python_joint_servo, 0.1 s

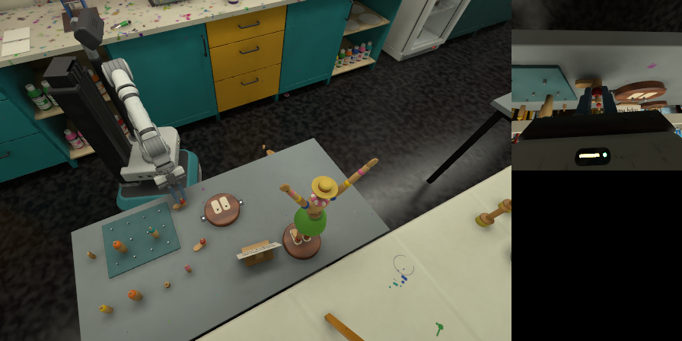R joints 65 0 111 1 25 -2, 296 -498 758, 30 -61 -73, 89 45 -1, 19. Torso joints 55. Base. Camera 525 -1020 1662, 7 57 -82, 99 -11 1
arm.servo_j([1.131, 0.008, 1.944, 0.014, 0.439, -0.039])
arm.gripper.move(0.019)
torso.move(0.055)
base.move(0.000, 0.000, 0.000)

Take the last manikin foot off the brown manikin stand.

arm.servo_j([1.131, 0.012, 1.953, 0.014, 0.428, -0.039])
arm.gripper.move(0.000)
